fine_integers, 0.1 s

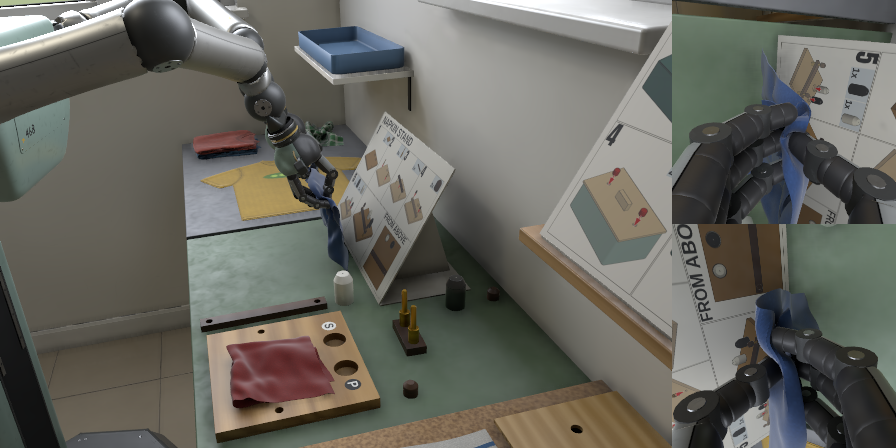R 617 89 175, 40 9 -91, -89 -20 -41, 0, tips 0 -8 143, 23 -1 144, 0 9 147, -23 -3 145. L 586 272 168, 41 9 -91, 89 17 42, 0, tips 0 12 144, 23 0 145, 0 -5 147, -23 3 145. Base. Camera 635 -1060 662, 0 90 -43, 100 -3 -6
61681,8878,17496,-21707,17447,-3731,0,0,-847,14308,2303,-62,14447,0,907,14681,-2303,-305,14488,58558,27193,16827,18092,21813,4845,15,0,1248,14380,2303,-28,14484,0,-537,14699,-2303,335,14479,0,0,0

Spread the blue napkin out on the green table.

58698,8209,13993,-22255,17873,-3156,0,0,-269,14041,2303,-88,14438,0,275,14456,-2303,-523,14376,55723,26620,13377,18470,22300,3960,0,0,543,14051,2303,66,14445,0,248,14380,-2303,497,14396,7,-13,0
